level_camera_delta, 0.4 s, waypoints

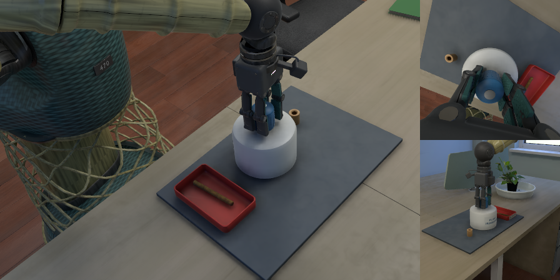R 25 648 710, 1 100 0, -58 1 -81, 41. Camera 774, -9 70 71, 99 12 0

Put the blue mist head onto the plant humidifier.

R500501501500603500490
